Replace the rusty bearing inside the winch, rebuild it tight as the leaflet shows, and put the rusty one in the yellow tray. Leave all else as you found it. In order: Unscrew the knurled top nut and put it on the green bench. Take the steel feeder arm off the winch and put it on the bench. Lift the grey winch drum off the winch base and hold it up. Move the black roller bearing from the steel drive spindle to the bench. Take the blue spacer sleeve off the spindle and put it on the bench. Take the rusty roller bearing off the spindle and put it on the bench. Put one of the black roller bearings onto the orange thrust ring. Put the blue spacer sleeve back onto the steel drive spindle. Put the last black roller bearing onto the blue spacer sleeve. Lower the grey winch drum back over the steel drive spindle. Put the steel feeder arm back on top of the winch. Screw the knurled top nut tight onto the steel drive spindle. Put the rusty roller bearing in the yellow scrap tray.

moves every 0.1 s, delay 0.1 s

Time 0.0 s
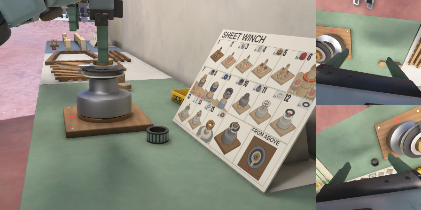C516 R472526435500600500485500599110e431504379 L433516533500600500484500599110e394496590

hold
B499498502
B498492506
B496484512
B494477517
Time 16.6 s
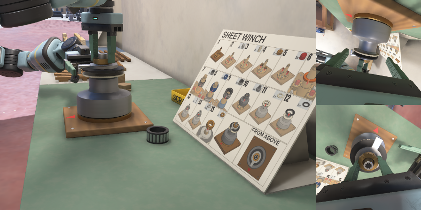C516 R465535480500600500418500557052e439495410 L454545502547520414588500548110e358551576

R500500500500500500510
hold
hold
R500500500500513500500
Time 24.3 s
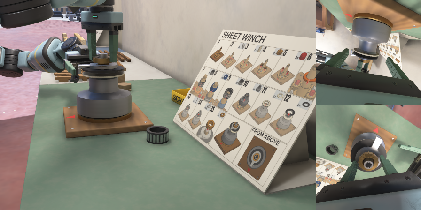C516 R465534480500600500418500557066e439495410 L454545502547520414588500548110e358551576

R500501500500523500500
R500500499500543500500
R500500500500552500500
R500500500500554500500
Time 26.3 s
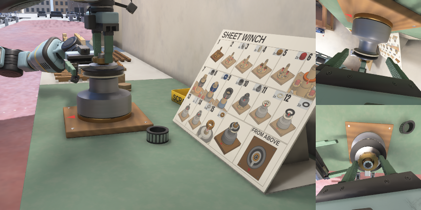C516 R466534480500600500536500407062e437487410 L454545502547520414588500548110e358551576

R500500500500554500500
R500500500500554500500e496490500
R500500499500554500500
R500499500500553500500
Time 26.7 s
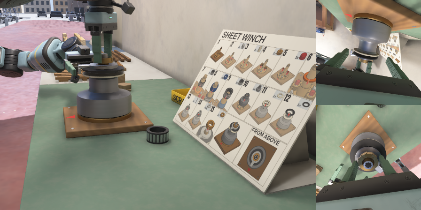C516 R466534480500600500456500410062e436484410 L454545502547520414588500548110e358551576

R500500500499554500500
R500500500499554500500
R500500500500555500500
R500500500500551500500
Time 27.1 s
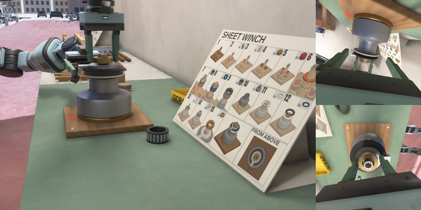C516 R466534480500600500404500471062e434481410 L454545502547520414588500548110e358551576

R500500500500530500500
R500500500500511500500
hold
R500500500
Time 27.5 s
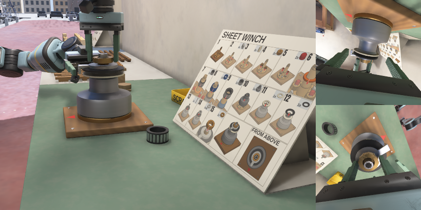C516 R466534480500600500400500509062e434480410 L454545502547520414588500548110e358551576

R500500500500499500460
R500500500500500500460
R500500500500500500460
R500500500500500500490
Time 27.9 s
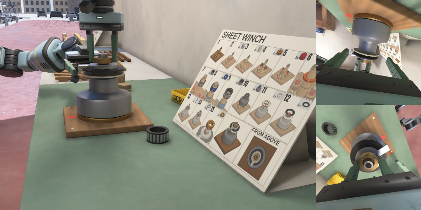C516 R465534480500600500400500509052e434480410 L454545502547520414588500548110e358551576

R500500500500496500490
R500500500500477500490
R500500500500457500500
R500499500500448500500
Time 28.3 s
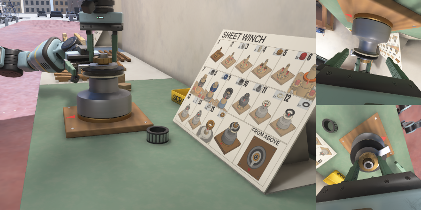C516 R466534480500600500401500484052e435481410 L454545502547520414588500548110e358551576

R500499500500446500500
R500499500500446500500
R499499500501446500500
R499499500501446500500
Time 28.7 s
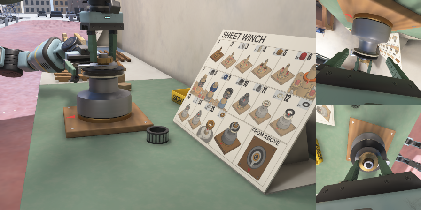C516 R466534480500600500444500417052e436485410 L454545502547520414588500548110e358551576

R499499500501446500500e502503499
R499499500501446501500
R499499500501446501500
R499499499501446501500
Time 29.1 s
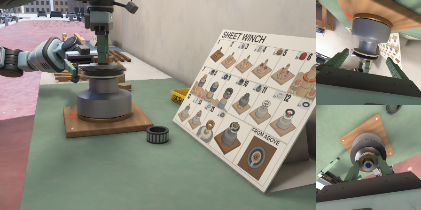C516 R466534481500600500522500402052e437487410 L454545502547520414588500548110e358551576

R499499499501446500500
R499499499501446501500
R499499499501446501500
R499499499501445501500
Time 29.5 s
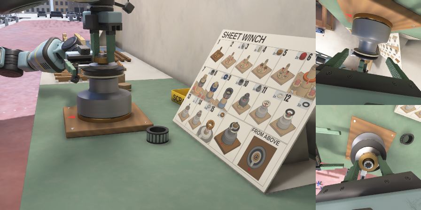C516 R466534481501600500586499450052e438490410 L454545502547520414588500548110e358551576

R500499499500446501500e500502499
R500499499500446501500
R500499498500446501500
R500499498500446501500
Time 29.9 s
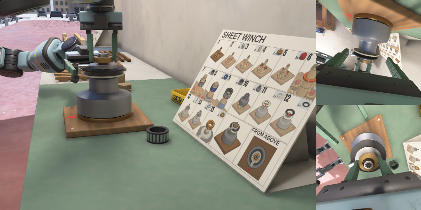C516 R465534481501600500596499529052e438491410 L454545502547520414588500547110e358552576

R500499499500446501500
R500499499500446501500
R501499499500446501500
R501499499500446501500
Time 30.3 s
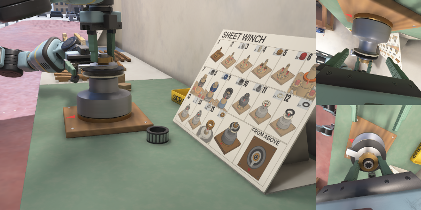C516 R465534481501600500544499590052e439494410 L454545502547520414588500548110e358552576

R501499499500446501500
R501499499500447500500
R501499499500446500500e500500501
R501499500500446500500
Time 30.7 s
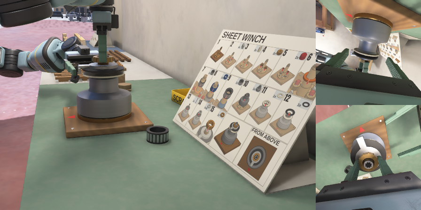C516 R465534481500600500474500596052e439495410 L454545502547520414588500548110e358552576

R501499500500449500500
R501499500500469500500
hold
hold
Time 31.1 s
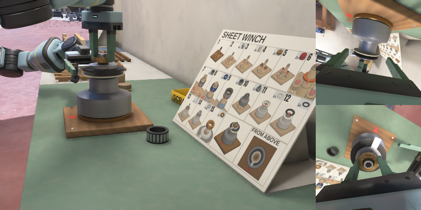C516 R465534480500600500418500558052e439496410 L454545502547520414588500548110e358552576

R501499500500500500500
hold
hold
R500500500500500500500
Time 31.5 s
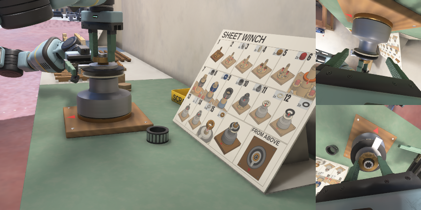C516 R465534480500600500418500557052e439496410 L454545502547520414588500548110e358552576

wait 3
R500500500500500500515
R500500500500500500510
hold
hold
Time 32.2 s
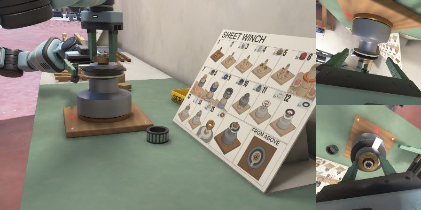C516 R465534480500600500418500557062e440496410 L454545502547520414588500548110e358552576

R500500500500502500500
R500500500500519500500e498491498
R500500500500541500500
R501499500500552500500
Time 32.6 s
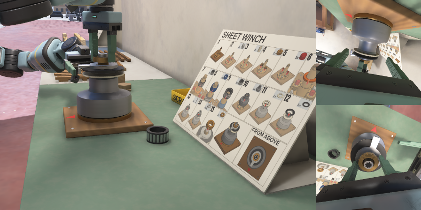C516 R465534480500600500439500579062e439493410 L454545502547520414588500548110e358552576

R500500501500554500500
R500500501499554500500e497493500
R500500500499554500500
R500499500500554500500
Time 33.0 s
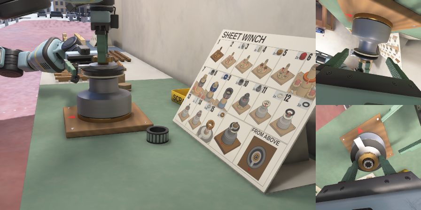C516 R466534480500600500516500599062e438491410 L454545502547520414588500548110e358552576

R500500500500554500500
R500500499500555500500
R500500500500554500500
R500500500500554500500
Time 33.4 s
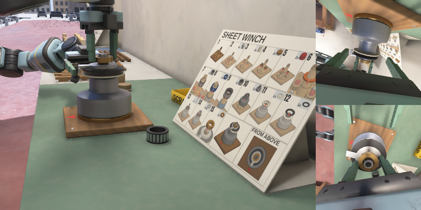C516 R465533480500600500583500556062e438489410 L454545502547520414588500548110e358552576

R500500500500555500500e498493500
R500500500500555500500
R500499500499554500500
R500500500499553500500
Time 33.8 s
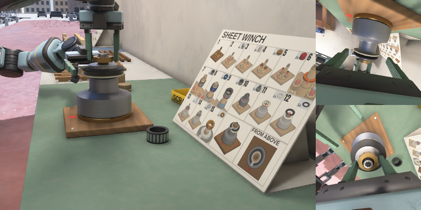C516 R465533480500600500597500476062e437487410 L454545502547520414588500548110e358552576

R500500500500554500500
R500500500500553500500
R500500499499552500500
R500500500500552500500
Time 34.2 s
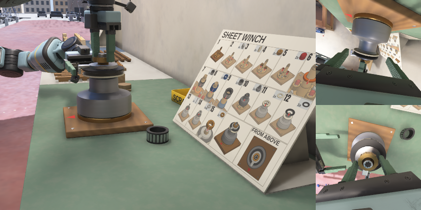C516 R466533480500600500558500419062e436485410 L454545502547520414588500548110e358552576

R500500501500553499500
R500500500499554500500
R499500500499554500500
R500500500500554500500
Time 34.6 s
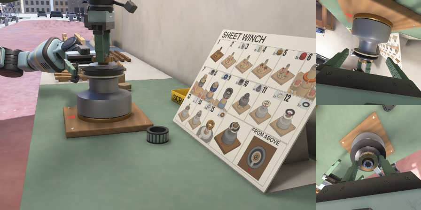C516 R465533480500600500481500402062e435483410 L454545502547520414588500548110e358552576

R500500500500554500500
R500500500500554500500e495490502
R500500500500554500500
R500500500499554500500
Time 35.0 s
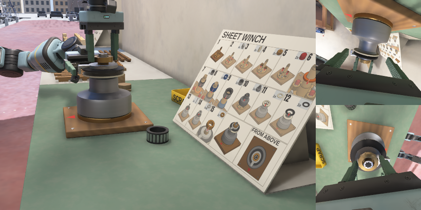C516 R465533481500600500416500447062e434480411 L454545502547520414588500548110e358552576

R500500500499554500500
R500500500500538500500
R500500500500516500500
hold
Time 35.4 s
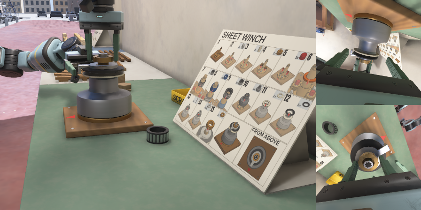C516 R465534480500600500400500509062e432476412 L454545502547520414588500548110e358552576

hold
R500500500500500500460
R500500500500500500460
R500500500500499500460
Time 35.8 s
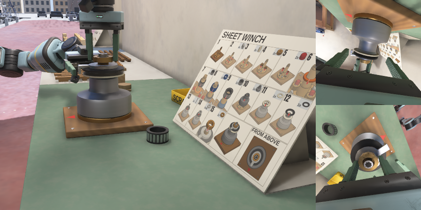C516 R465533481500600500400500509052e432476412 L454545502547520414588500548110e358552576

R500500500500499500490
R500500500500499500490
R500500500500484500490
R500500500501462500500
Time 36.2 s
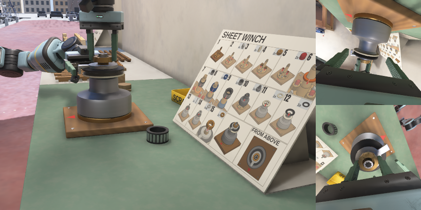C516 R465533481500600500400500505052e432476412 L454545502547520414588500548110e358552576

R500500500501450500500
R500500500500446500500
R500500500500446500500
R500500500500445500500e503506499
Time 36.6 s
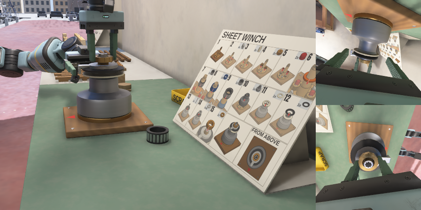C516 R466533481500600500431500428052e434481410 L454545502547520414588500548110e358552576

R500500500500446500500
R500500500500446500500
R500500500500446500500
R500500500500446500500
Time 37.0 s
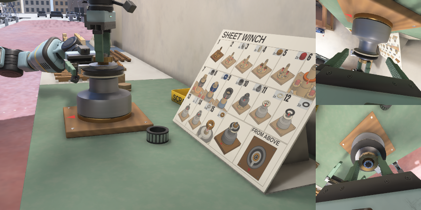C516 R466533481500600500506500400052e436483410 L454545502547520414588500548110e358552576

R500500499500446501500
R500499499500446501500
R500499499501446500500e502502499
R500499499501446500500
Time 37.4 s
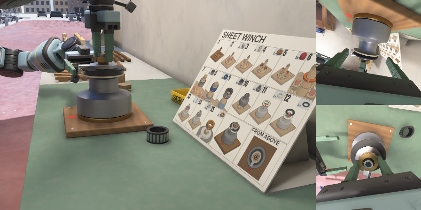C516 R466533481500600500577499436052e437486410 L454545502547520414588500548110e358552576

R500499499501446501500
R500499499500446501500
R500499499500447501500
R500499499500446501500
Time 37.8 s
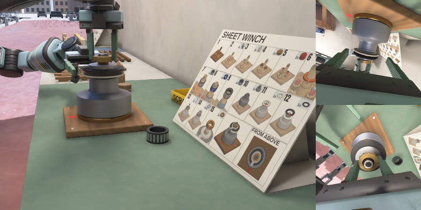C516 R465533481501600500599499513052e438489410 L454545502547520414588500548110e358552576

R500499499500446501500
R500499499500446501500
R500499499500446501500
R500499499500446501500e501503501
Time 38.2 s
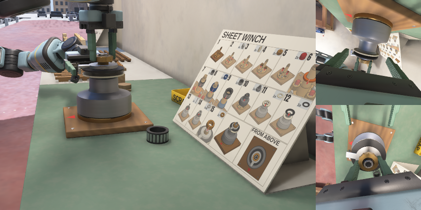C516 R465533481501600500558499581052e438491410 L454545502547520414588500548110e358552576

R500499499500446501500
R500499499500446501500
R500499499500446501500
R500499500500447500500
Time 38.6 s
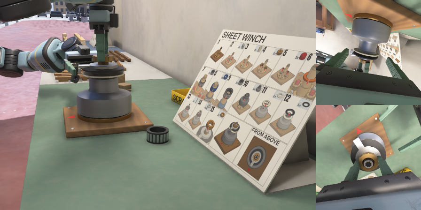C516 R465533480500600500480500598052e439493410 L454545502547520414588500548110e358552576

R500499500500462500500
R500498500499484500500
hold
R500498500500500500500
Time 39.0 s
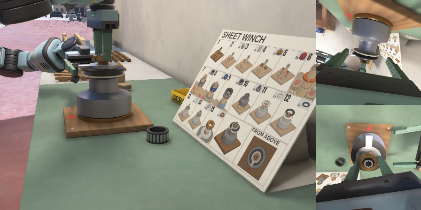C516 R466533480500600500448500586052e439493410 L454545502547520414588500548110e358552576

hold
hold
R500492500
R500484498500501500500
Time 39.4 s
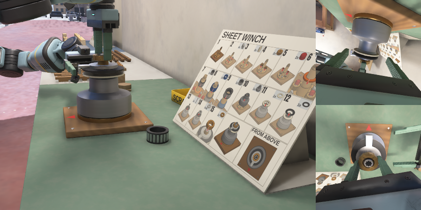C516 R466531480500600500448500586052e439493410 L454545502547520414588500548110e358552576

R498477488500502500500e498485490
R497476474500503500500
R496486460500504500500
R496498452500504500500e505495448
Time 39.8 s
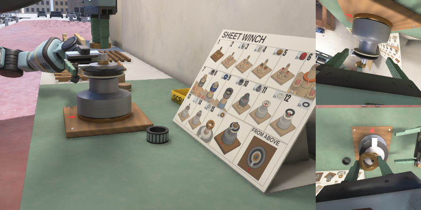C516 R464523470500600500452500588052e439488400 L454545502547520414588500547110e358552576

R496503448500503500500e501493444
R495504448500503501500e498497446
R495509449500503501500
R495514451499504500500
